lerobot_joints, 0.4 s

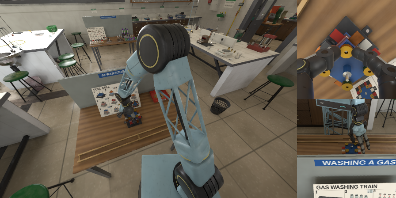R joints -29 31 11 117 -11 33 -11, 510 355 893, 0 0 -100, 51 86 0, 18, tips 0 -22 175, 30 105 172, 0 19 178, -30 106 170. Torso joints 491. Camera 20 201 1643, 69 -2 -73, -3 -100 0
{"j1.pos": -29.1, "j2.pos": 31.3, "j3.pos": 11.2, "j4.pos": 117.2, "j5.pos": -10.8, "j6.pos": 32.7, "j7.pos": -11.5, "grip.pos": 12, "thumb_x.pos": 0.0, "thumb_y.pos": -21.9, "thumb_z.pos": 174.8, "index_x.pos": 30.3, "index_y.pos": 104.5, "index_z.pos": 171.8, "middle_x.pos": 0.0, "middle_y.pos": 19.1, "middle_z.pos": 177.8, "ring_x.pos": -30.3, "ring_y.pos": 106.0, "ring_z.pos": 170.3, "t1.pos": 491.3}

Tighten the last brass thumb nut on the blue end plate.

{"j1.pos": -39.0, "j2.pos": 30.5, "j3.pos": -1.0, "j4.pos": 117.6, "j5.pos": 1.1, "j6.pos": 31.6, "j7.pos": 25.9, "grip.pos": 3, "thumb_x.pos": 0.0, "thumb_y.pos": -22.0, "thumb_z.pos": 173.9, "index_x.pos": 30.3, "index_y.pos": 104.8, "index_z.pos": 172.2, "middle_x.pos": 0.0, "middle_y.pos": 18.1, "middle_z.pos": 177.8, "ring_x.pos": -30.3, "ring_y.pos": 106.2, "ring_z.pos": 170.2, "t1.pos": 491.3}
